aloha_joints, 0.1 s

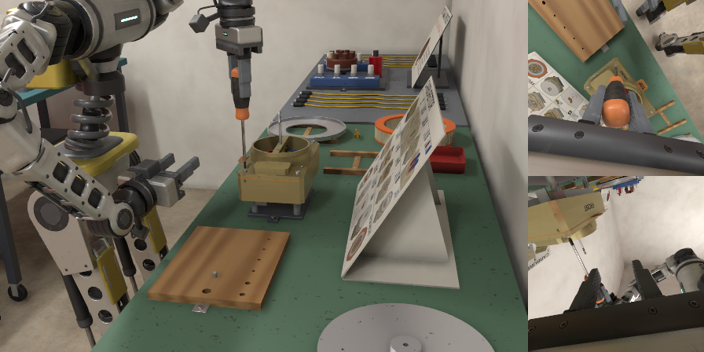R joints 62 75 -126 113 -150 -60 8, 268 -158 151, 25 96 15, -97 25 -1, 48. L joints 124 -4 -111 87 -54 72 119, 373 -85 279, 1 0 -100, -64 77 -1, 31. Torso joints 471. Base. Camera 693 -1163 529, -24 90 -36, 97 24 -4
[2.160, -0.063, -1.934, 1.521, -0.939, 1.262, 2.070, 0.28, 1.082, 1.310, -2.202, 1.974, -2.621, -1.049, 0.147, 0.44, 0.471, 0.000, 0.000, 0.000]

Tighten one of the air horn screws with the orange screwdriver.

[2.193, -0.079, -1.974, 1.519, -0.891, 1.231, 2.333, 0.13, 1.081, 1.309, -2.202, 1.974, -2.621, -1.048, 0.148, 0.44, 0.471, 0.000, 0.000, 0.000]
